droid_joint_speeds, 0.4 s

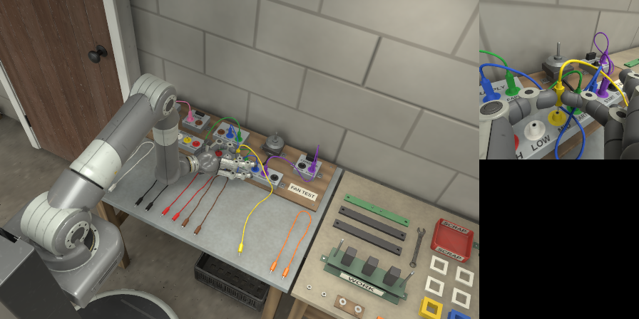R joints 3 69 4 108 62 -95 114, 720 -145 93, 81 -55 -17, -56 -83 0, 4, tips 0 -15 159, 30 94 177, 0 12 162, -30 94 177. Torso joints 843. Base. Camera -219 -559 1289, 59 25 -77, 46 -89 6

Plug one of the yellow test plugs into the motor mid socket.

[-0.02, 0.04, 0.02, -0.07, 0.12, -0.01, -0.03, 1.00, 0.000, 0.000, 0.000, 0.000, 0.000, 0.000, 0.000, 0.000, 0.000, 0.000, 0.000, 0.000, 0.000, 0.000, 0.000, 0.000]
